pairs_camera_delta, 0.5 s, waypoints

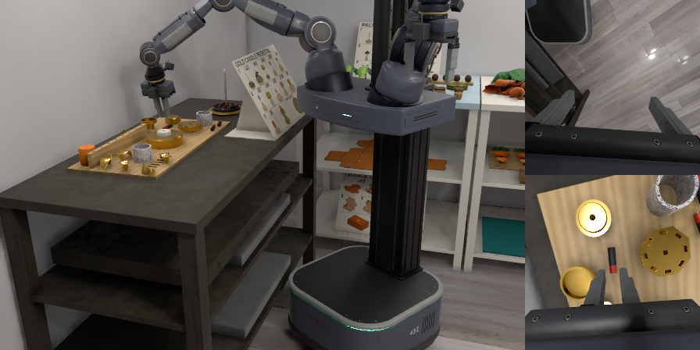R -355 -223 2044, 12 84 53, 91 12 -40, 20. L 382 -236 1310, 3 93 36, 54 29 -79, 110. Base. Camera 581, -3 -93 -35

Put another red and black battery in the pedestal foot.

R: position x=+1 y=+44 z=+17 | L: position x=+0 y=+0 z=+0 | base forward=+0 left=+0 turn_left=+0.0
